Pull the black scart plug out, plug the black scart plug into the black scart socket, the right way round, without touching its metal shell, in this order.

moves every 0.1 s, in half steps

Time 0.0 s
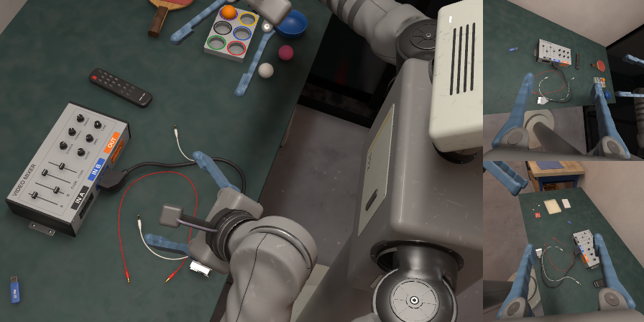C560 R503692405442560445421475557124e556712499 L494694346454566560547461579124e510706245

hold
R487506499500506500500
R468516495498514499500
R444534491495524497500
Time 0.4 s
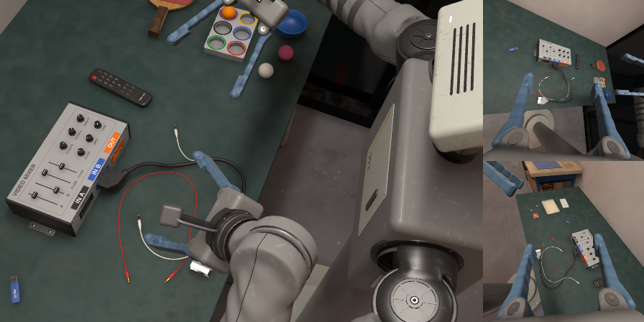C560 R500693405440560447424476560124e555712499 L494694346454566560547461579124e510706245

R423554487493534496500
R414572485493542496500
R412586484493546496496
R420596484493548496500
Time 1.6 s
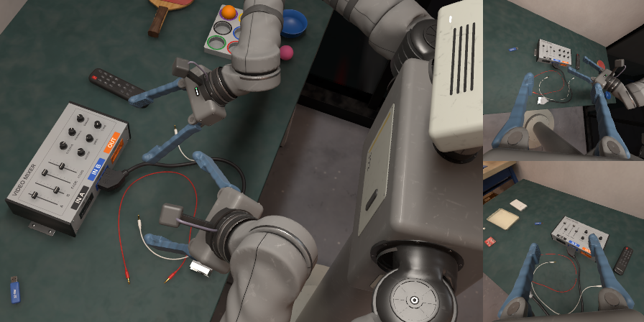C560 R473733398421560485474489596102e542693490 L494694346454566560547461579124e510706245

R484576500495528495500e464268389
R484580504495532495500e460274339
R483586508495536495494e454312305
R482598510494540493500e446390305
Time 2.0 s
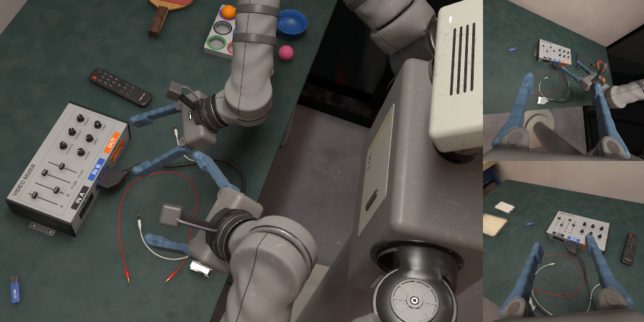C560 R470746398421561496490493599093e535657469 L494694346454566560547461579124e510706245

R481608508492544494493e433478339
R484620504492548494500e426548378
R485622499492548494495e429584408
R487614499492544494500e440592428
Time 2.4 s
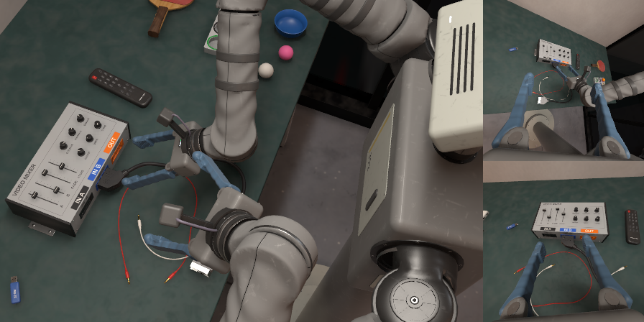C560 R467765399424564514516497599082e524659446 L494694346454566560547461579124e510706245

R486598501493538496497
R482580504495532495500
R481560507497524497500
R487538505
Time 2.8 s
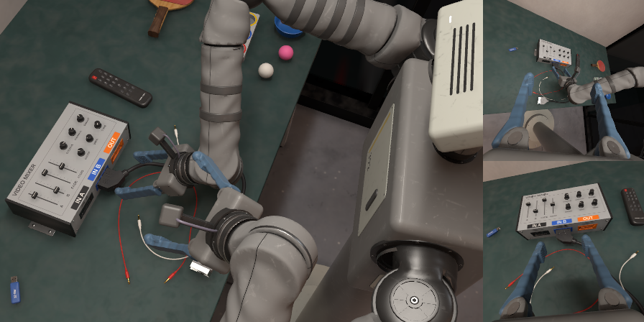C560 R464778399429566525533500594079e517672438 L494694346454566560547461579124e510706245

hold
R499506502498502500500
hold
R500500500
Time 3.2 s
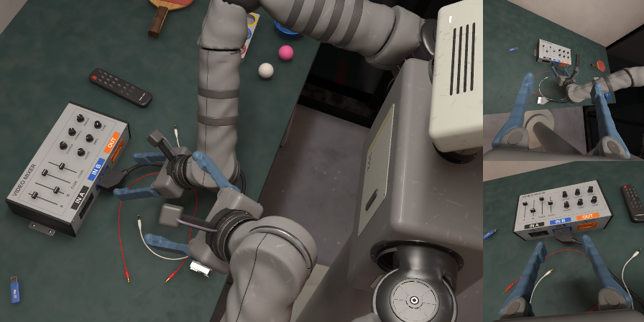C560 R464779400430566526535500594079e517674438 L494694346454566560547461579124e510706245

hold
R494506501
R481516507500500500497
R468528512
R458538514500500500496
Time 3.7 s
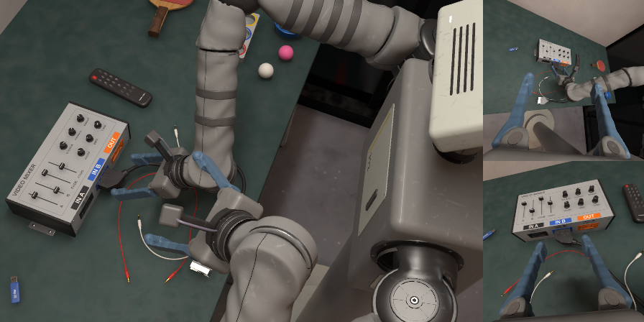C560 R462781400430566526535500594076e516676438 L494694346454566560547461579124e510706245

R453544517
R451546518500500500500
R457540516e494536501
R466530512
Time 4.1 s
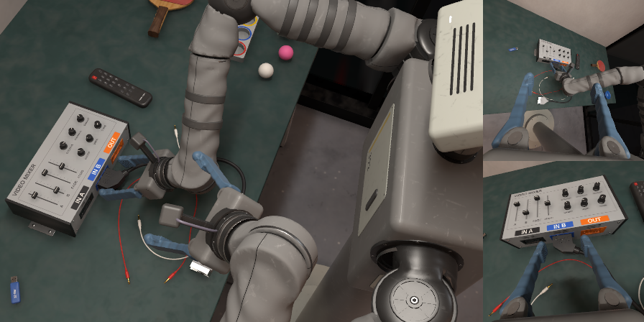C560 R455788403430566526535500594075e515683440 L494694346454566560547461579124e510706245

R479518507500500500500
hold
R498504500
R500502500500500500460
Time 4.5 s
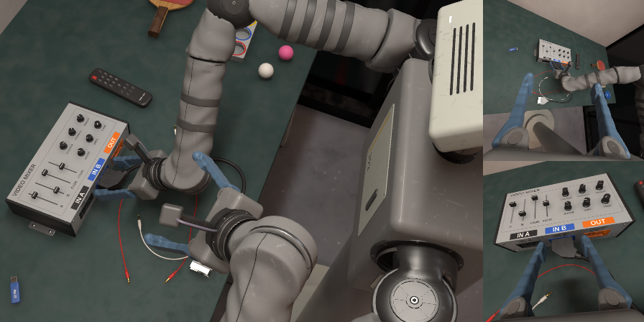C560 R451791404430566526535500594075e515685439 L494694346454566560547461579124e510706245

R500500500500500500460
R500500500500500500460
hold
hold
R500500500500500500460
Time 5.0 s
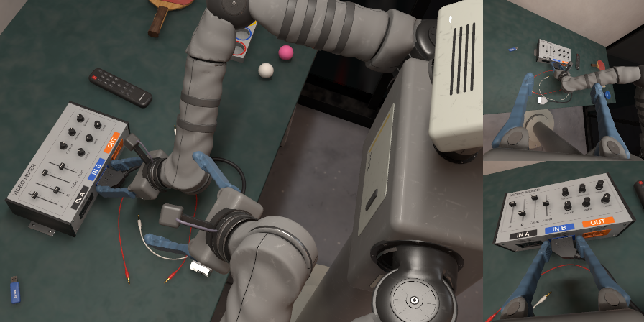C560 R451791404430566526535500594050e515685439 L494694346454566560547461579124e510706245

R500500500500500500460
R500500500500500500490
R500500500500500500490
R500500500500500500490
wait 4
R505500497
R511500495
R519500492
R528500489
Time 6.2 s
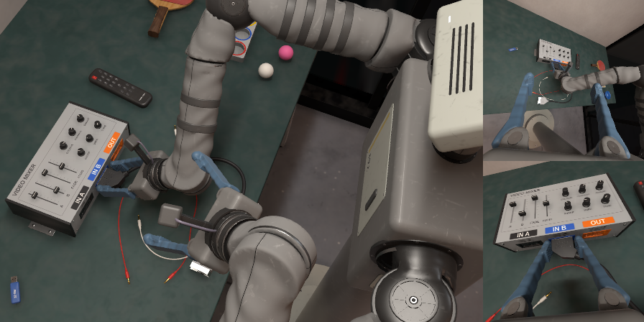C560 R451791404430566527535500594049e515685439 L494694346454566560547461579124e510706245

R536500485
R539500485
R534500488
R521500493
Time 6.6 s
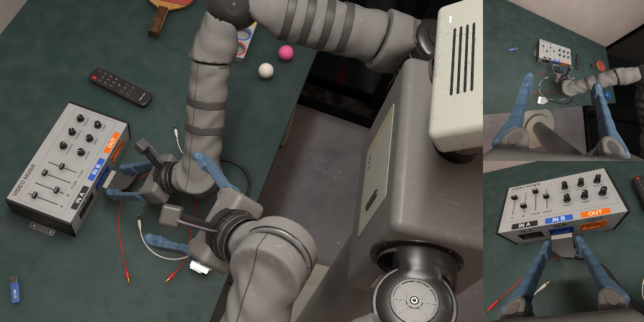C560 R457791402430566526535500594049e515684438 L494694346454566560547461579124e510706245

hold
hold
hold
hold
R497500478
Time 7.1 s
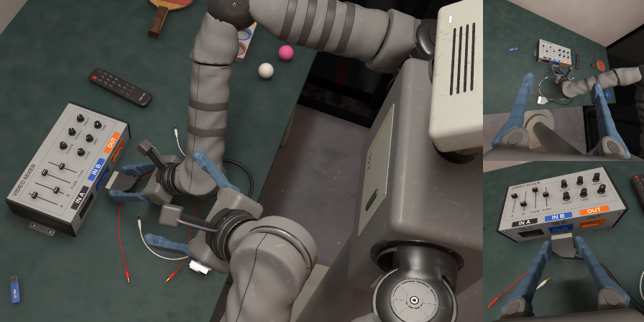C560 R458791401430566526535500594049e515684438 L494694346454566560547461579124e510706245

R492500457
R483500428e493512442
R473500412e492516430
R462500418500498500500e494518438
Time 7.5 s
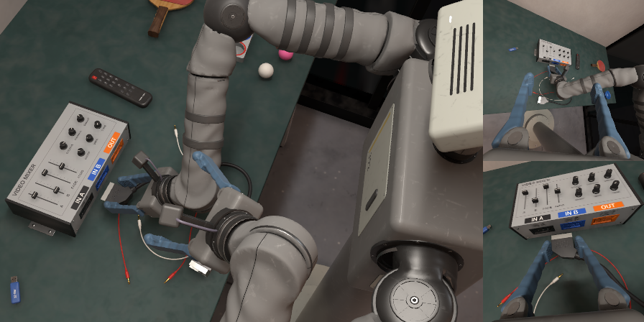C560 R456791392430566526535500594049e513686430 L494694346454566560547461579124e510706245

R455500439
R460500468
R469500491
hold
